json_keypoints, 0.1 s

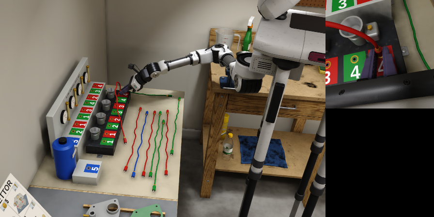R 890 -84 62, 73 19 -66, 25 -97 -1, 12. Base. Camera 166 1473 1087, 25 -80 -55, -94 -33 5
{"arm": {"points": [803.1, -107.5, 140.8, 886.2, -68.8, 61.8, 894.3, -99.9, 61.6]}, "base": [0.0, 0.0, 0.000]}

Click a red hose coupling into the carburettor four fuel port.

{"arm": {"points": [801.1, -108.2, 144.8, 882.4, -62.8, 65.7, 894.0, -107.4, 65.4]}, "base": [-0.1, 0.0, 0.000]}
